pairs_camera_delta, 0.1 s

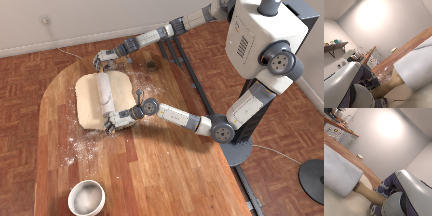R -344 -213 1284, -50 62 60, -82 -12 -56, 6, tips 16 34 123, 21 55 125, 4 55 125, -13 58 121, -28 54 109. L -238 88 1065, -50 61 61, 82 12 56, 12, tips 15 -29 125, 21 -56 126, 4 -56 126, -13 -60 121, -28 -54 109. Camera 949, -1 -58 -81

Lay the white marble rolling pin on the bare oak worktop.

R: position x=+0 y=-1 z=-2 rotation rx=-0.1 ry=-0.1 rz=+0.1 grip=-6 thumb thumb_x=+5 thumb_y=+40 thumb_z=-22 index index_x=-1 index_y=-21 index_z=-11 middle middle_x=+1 middle_y=-11 middle_z=-6 ring ring_x=+1 ring_y=-6 ring_z=-2 little little_x=+2 little_y=-4 little_z=-1 | L: position x=+0 y=+0 z=+0 grip=-6 thumb thumb_x=+1 thumb_y=-7 thumb_z=-2 index index_x=+0 index_y=+6 index_z=-1 middle middle_x=+0 middle_y=+1 middle_z=+0 ring ring_x=+0 ring_y=+0 ring_z=+0 little little_x=+0 little_y=+1 little_z=+0
